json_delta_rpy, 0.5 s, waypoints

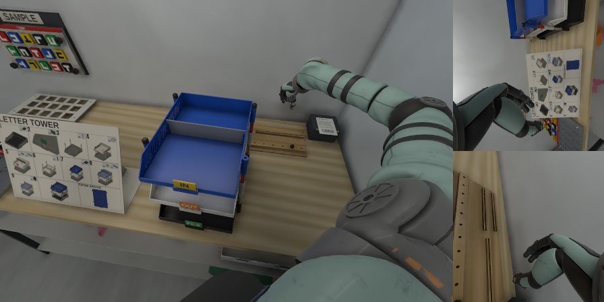R 490 -629 219, -3 -26 -97, 99 -16 1, 33, tips 13 16 105, 18 62 105, 3 62 105. L 507 243 396, 55 44 -71, -53 84 10, 28, tips 13 -19 105, 18 -59 106, 3 -59 105. Base. Head -34 46. Camera 74 -47 671, 55 -39 -73, -56 -83 2

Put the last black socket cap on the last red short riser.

{"right": {"position": {"x": -68.1, "y": -14.4, "z": -149.2}, "rotation": {"roll": 0.4, "pitch": 1.0, "yaw": -19.0}, "grip": 0.42, "thumb": {"thumb_x": 0.2, "thumb_y": -0.5, "thumb_z": 0.1}, "index": {"index_x": 0.0, "index_y": -0.1, "index_z": 0.0}, "middle": {"middle_x": 0.0, "middle_y": 0.1, "middle_z": 0.0}}, "left": {"position": {"x": 0.1, "y": 0.0, "z": 0.0}, "rotation": {"roll": 0.0, "pitch": -0.1, "yaw": 0.0}, "thumb": {"thumb_x": 0.1, "thumb_y": -0.1, "thumb_z": 0.0}, "index": {"index_x": -0.2, "index_y": 0.3, "index_z": -0.8}}, "head": {"pan": 0.0, "tilt": -0.1}}
